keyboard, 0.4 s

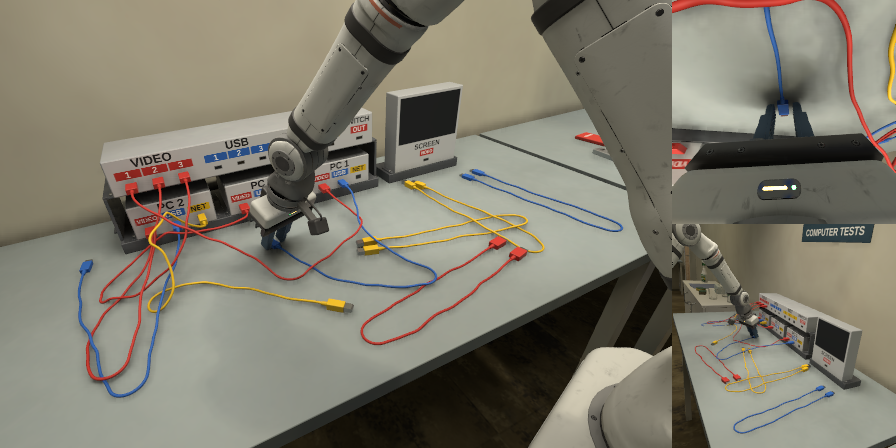R -139 393 585, -33 89 31, -69 -1 -72, 25. Camera 412, -2 53 85, 100 5 0

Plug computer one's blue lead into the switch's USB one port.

> f1 x25
